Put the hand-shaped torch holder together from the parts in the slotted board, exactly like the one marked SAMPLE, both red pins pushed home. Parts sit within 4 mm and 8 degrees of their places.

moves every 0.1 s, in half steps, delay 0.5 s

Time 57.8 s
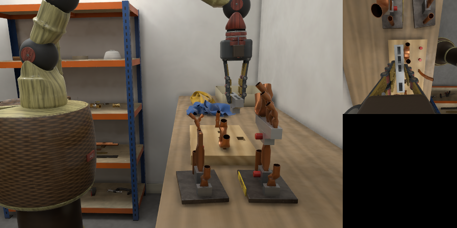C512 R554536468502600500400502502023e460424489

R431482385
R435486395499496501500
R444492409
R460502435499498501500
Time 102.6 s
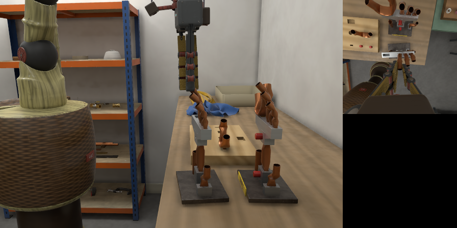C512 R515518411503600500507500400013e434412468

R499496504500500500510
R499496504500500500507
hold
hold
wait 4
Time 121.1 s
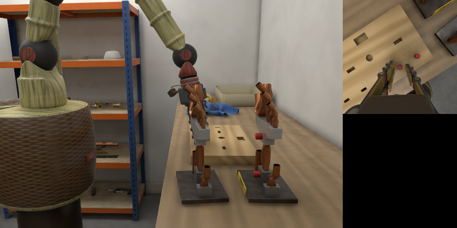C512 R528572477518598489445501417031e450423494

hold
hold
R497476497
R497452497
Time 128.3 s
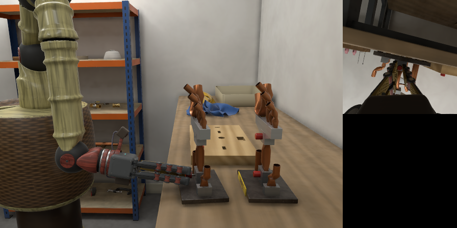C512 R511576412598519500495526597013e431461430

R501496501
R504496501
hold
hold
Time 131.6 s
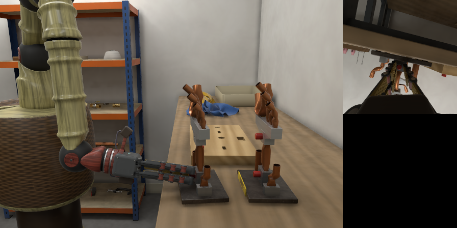C512 R512576412598519500495525597021e432461431

R456404507489452509500
R460408509486450509500
R473410519483450509500
R486414531482452510500
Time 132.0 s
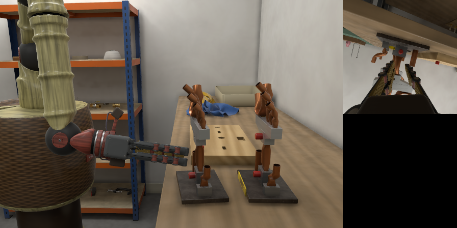C512 R507561413597522513481528594035e425450432

R506426545482452510500
R523438556480450509500
R536452563477450509500
R542460563476452507500
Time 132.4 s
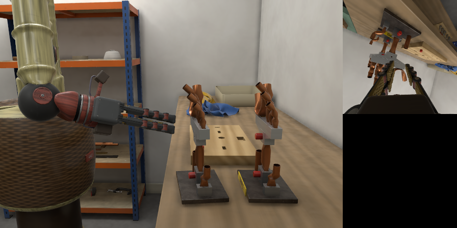C512 R498542414585531542449535579035e416434435

R543464567475454506500
R542466566473454504500
R543466565470454505500
R543468565470454505500
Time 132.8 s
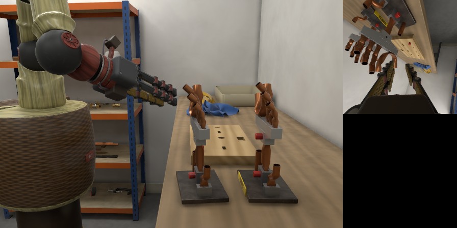C512 R500528424564544563423540551035e418424443

R546468565469454503500
R547472566467456502500
R549482567466456500500
R547500566466456497500
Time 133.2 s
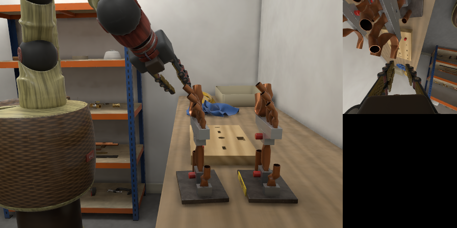C512 R510521437538560570410542513035e427419453

R537534553465456496500
R524568535463456495500
R510590518465456493500
R501600504463458492500
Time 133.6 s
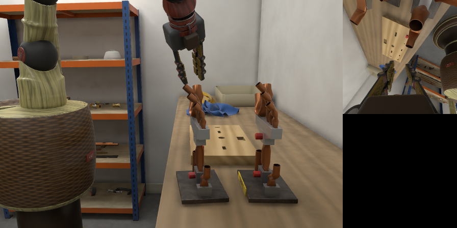C512 R520516451514577562411538473035e435416464

R496608499463458489500
R494614497462458488500
R494612497465460488500
R496604499470466488500
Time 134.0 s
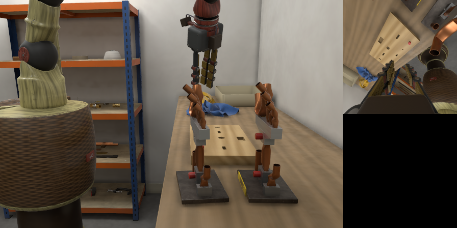C512 R528526461498591541427527437035e443417473

R496582499479476490500
R497556497486486492500
R496526496493494496500
R494506497
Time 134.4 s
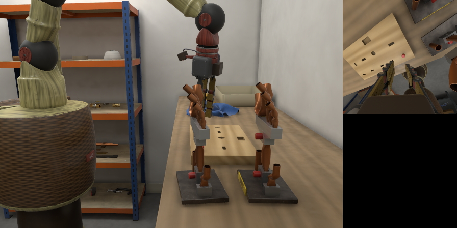C512 R528550461496599515453511413035e449421480

hold
hold
hold
hold
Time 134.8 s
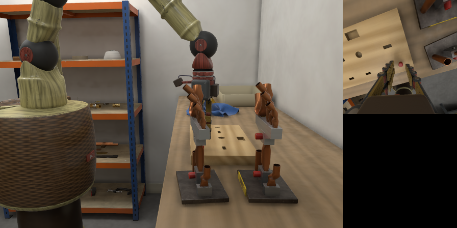C512 R528566461500600500468500405035e453426483

R497498497
hold
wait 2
R497508497
R497520497
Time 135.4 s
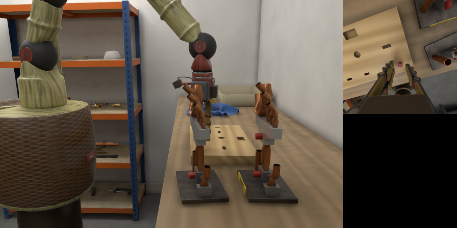C512 R528567460501600500468500405035e453427483

R496528499
R497524500500498497500
R497512500
R497500500500500500500
hold
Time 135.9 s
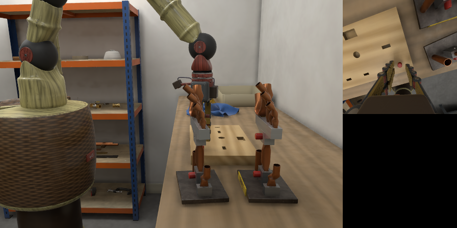C512 R528567460501600500468500405035e454427483

hold
R499498499500500500465
hold
R497496500
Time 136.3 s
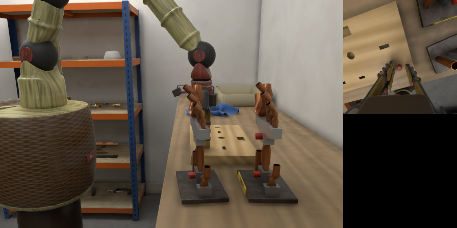C512 R528573460501600500469501405035e455430482

hold
hold
hold
hold
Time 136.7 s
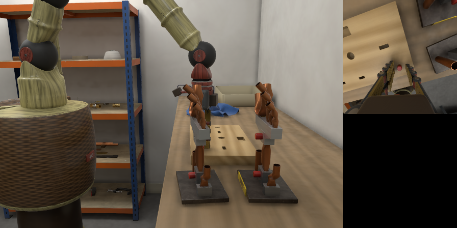C512 R528573460501600500468500405035e456430482

hold
hold
hold
hold
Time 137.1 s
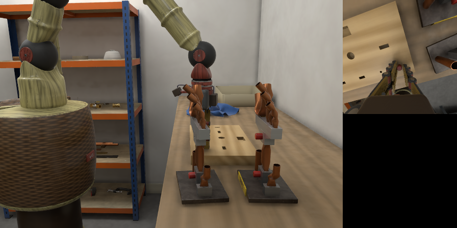C512 R528573460501600500468500405015e456430482

hold
R499476499
R499452499
R499424499
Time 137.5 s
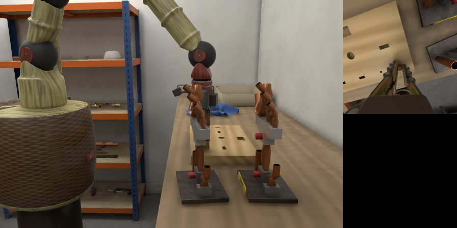C512 R528573460501600500468500405013e456430482

R497410500501504501500
R497392500513520507500
R497382500526540514500
R494386494534550517500
R486398486538550518500
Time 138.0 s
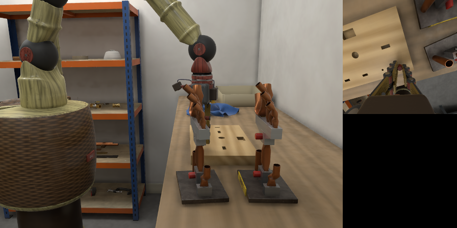C512 R528566460501600500468500405013e454427483

R473414473540550514500
R461428462538550512500
R453448454540550511500
R451462450540550511500
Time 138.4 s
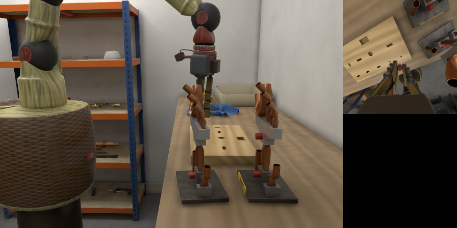C512 R528543460497599512450508414013e447419482

R450476448538548510500
R451480450538548507500
R453482451537548505500
R453482451537546502500
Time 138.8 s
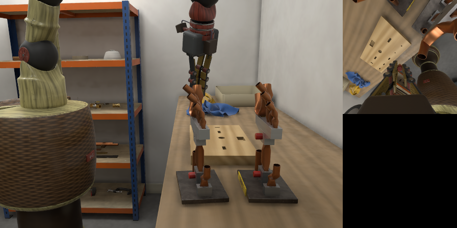C512 R522527454497592540422522442013e442416474

R454482452535546501500
R456482454534546500500
R457482455533544498500
R459482457532544495500
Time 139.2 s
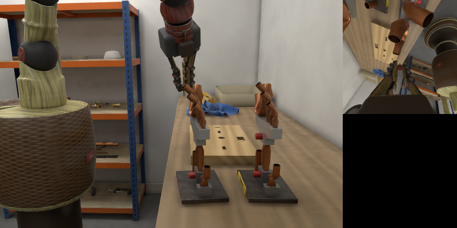C512 R512522442511577563406529481013e436417461

R459484454531544494500
R457486452530542493500
R460494452528542491500
R467506451528544491500
